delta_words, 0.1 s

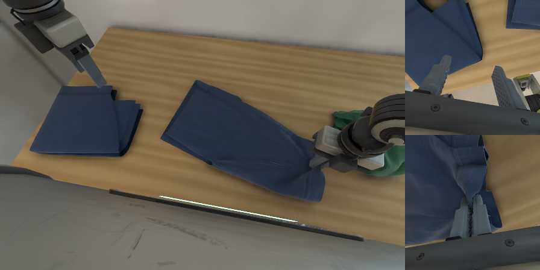R 295 427 142, 0 100 0, 90 1 -43, 5. L -239 260 287, 0 100 0, 77 0 -64, 60. Base. Head 10 62. Camera 503, 0 88 47, 100 0 0

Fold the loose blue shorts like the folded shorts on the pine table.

R up 2 tipaway 0 open 1 L right 0 B500500500 E500500
